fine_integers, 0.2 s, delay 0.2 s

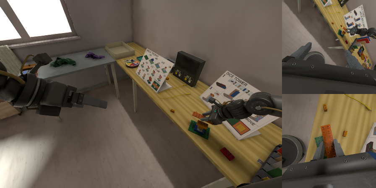R 469 -477 125, 46 18 -87, 68 -70 22, 30. L 382 98 450, 30 -60 -74, -51 -76 41, 110. Base. Camera 131 -15 698, 73 -13 -67, -18 -98 0
46882,-47701,12543,27657,12062,7956,3037,38175,9818,44970,24393,-5685,6182,11000,0,0,0

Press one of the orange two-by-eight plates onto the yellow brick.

44752,-47683,10677,27149,12946,8015,0,38232,9823,44950,24397,-5680,6186,11000,-5,0,2
